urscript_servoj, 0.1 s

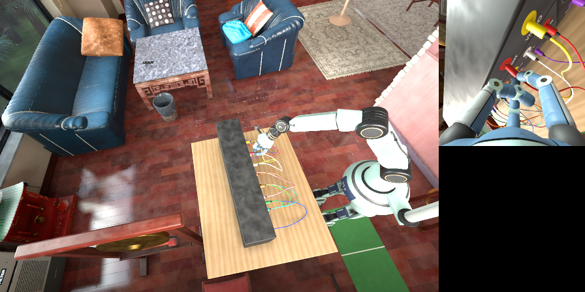R joints 24 30 84 -144 -35 -56, 645 -202 233, 57 8 -82, -81 -10 -57, 26, tips 0 28 102, 5 16 146, -10 15 148. Torso joints 304. Base. Camera 785 353 1254, 5 -51 -86, -99 6 -9
servoj([0.4162, 0.5249, 1.4741, -2.5103, -0.6079, -0.9726])
rq_move(208)
set_thumb([0.000, 0.028, 0.102])
set_index([0.005, 0.016, 0.146])
set_middle([-0.010, 0.015, 0.148])
set_torso([0.304])
set_base([0.000, 0.000, 0.0000])

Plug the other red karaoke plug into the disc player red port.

servoj([0.4108, 0.5330, 1.4699, -2.4895, -0.5919, -0.9859])
rq_move(204)
set_thumb([0.000, 0.029, 0.102])
set_index([0.010, 0.018, 0.146])
set_middle([-0.018, -0.003, 0.143])
set_base([0.000, 0.000, 0.0004])
